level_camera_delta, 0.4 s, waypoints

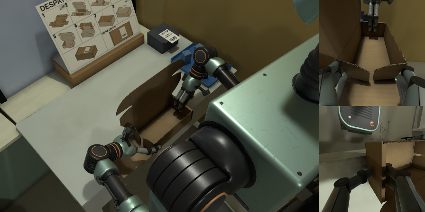R 113 889 671, -31 90 -31, -63 -44 -64, 3, tips 0 -5 140, 12 15 147, -12 15 146. L -29 889 523, 62 47 63, 71 0 -70, 115, tips 0 67 145, 12 -65 147, -12 -66 147. Base. Camera 926, 2 80 60, 100 -3 0

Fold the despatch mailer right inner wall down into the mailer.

R498498498500500500511t500493501i500507500m500506500 L500499501500500500485t500492503i500506502m500506502 B500500500
